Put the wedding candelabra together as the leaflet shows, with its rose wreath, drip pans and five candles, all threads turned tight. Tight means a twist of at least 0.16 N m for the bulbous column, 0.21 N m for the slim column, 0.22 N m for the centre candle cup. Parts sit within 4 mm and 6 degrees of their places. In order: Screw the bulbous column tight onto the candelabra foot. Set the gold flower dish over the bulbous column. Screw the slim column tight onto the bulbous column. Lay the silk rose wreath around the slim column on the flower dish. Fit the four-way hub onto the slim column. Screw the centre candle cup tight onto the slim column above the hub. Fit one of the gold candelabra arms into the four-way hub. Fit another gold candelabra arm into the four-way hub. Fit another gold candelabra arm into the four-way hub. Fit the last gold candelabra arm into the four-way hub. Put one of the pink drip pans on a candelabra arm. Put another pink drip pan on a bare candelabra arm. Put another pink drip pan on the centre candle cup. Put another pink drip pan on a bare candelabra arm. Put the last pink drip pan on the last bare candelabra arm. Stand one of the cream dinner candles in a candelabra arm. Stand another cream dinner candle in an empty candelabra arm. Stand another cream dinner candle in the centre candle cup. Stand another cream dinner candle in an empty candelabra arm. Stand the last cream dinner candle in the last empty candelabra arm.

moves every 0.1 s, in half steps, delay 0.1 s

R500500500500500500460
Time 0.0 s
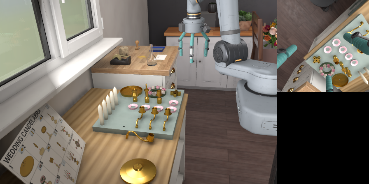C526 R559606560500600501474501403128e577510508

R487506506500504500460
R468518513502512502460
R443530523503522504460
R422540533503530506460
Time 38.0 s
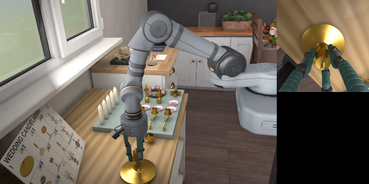C526 R485671449499600499402499520037e509543453

R500500500500536498500
R500500500500528498500
R500500500500516498500
hold
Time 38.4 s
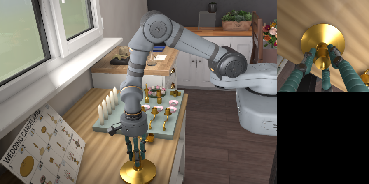C526 R485671449499600499411499546037e509543452

hold
R500500500500502498511
hold
hold
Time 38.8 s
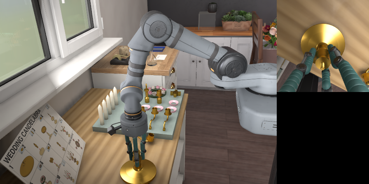C526 R485671449499600499412500548037e509543452

hold
hold
hold
R500488500
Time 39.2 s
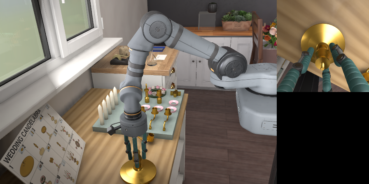C526 R485671449500600499412500548048e509543453

R500468500
R500444500
R500422500
R495420521502502500500
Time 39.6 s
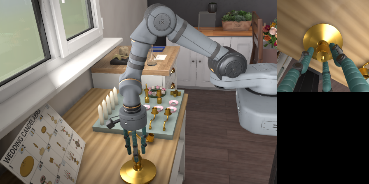C526 R485662449499600499412500548048e513538453

R489432558504506501500
R480458592507510503500
R475488611507514503500
R474506616509514503500
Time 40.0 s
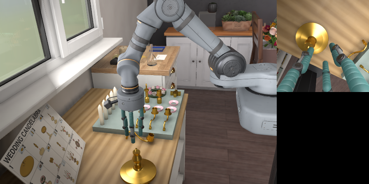C526 R482649464497600503415496553048e520529460

R476510615509514505500
R474510616509514505500
R474510617509512507500
R476512617509512507500
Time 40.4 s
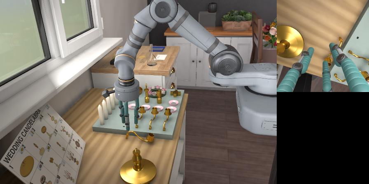C526 R477651489495600509422491561048e517532474

R480510617509514507500
R484510618509514507500
R486510618509512507500
R490510619509512507500
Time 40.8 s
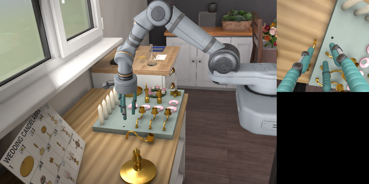C526 R473654515492599515429484568048e516537488

R494510618509514509500
R496510618509514509500
R501510619507512509500
R507510618507512509500
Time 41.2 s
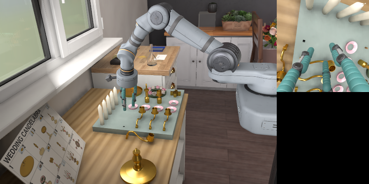C526 R472656541490597522437477574048e517543502

R511510620509514509500
R512508617509512509500
R514508617507512509500
R516510617507512509500
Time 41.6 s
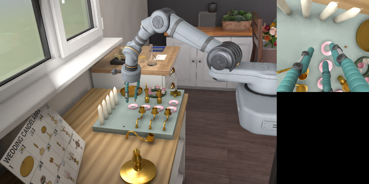C526 R475658567487595528446469578048e520550517

R518510617507512509500
R516510617508512511500
R516508617508512511500
R515516605507510509500
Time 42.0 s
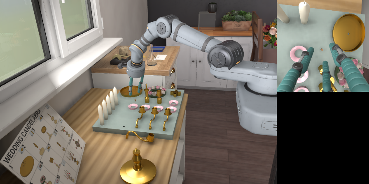C526 R479660593484593534455462581048e526559531

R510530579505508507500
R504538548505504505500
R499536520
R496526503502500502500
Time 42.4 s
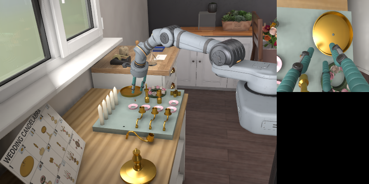C526 R482667608482591537461458582048e530572540

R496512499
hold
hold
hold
